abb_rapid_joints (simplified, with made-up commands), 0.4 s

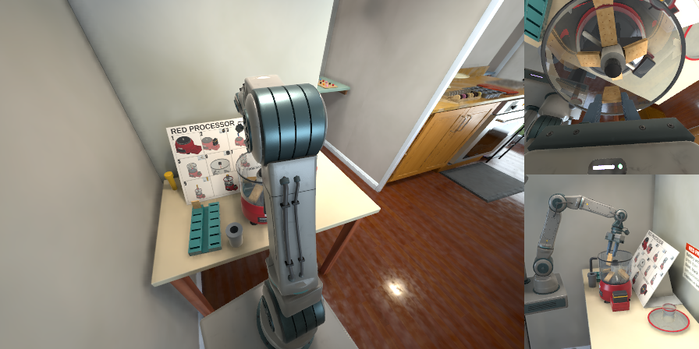R joints 7 13 -9 97 -13 86 -41, 437 -155 287, -32 -17 -93, 46 -89 0, 34. Torso joints 554. Base. Camera -3 110 684, 66 -36 -66, -48 -88 0
MoveAbsJ [7.2,13.1,-8.9,96.6,-12.5,86.2,-41.0], v10, fine, tool0;
g_MoveTo 34.4;
Set_torso [553.8];
Set_base [0.0,0.0,0.0];

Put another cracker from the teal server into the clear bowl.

MoveAbsJ [8.5,15.2,-9.3,104.5,-16.2,76.5,-44.3], v200, fine, tool0;
g_MoveTo 32.4;
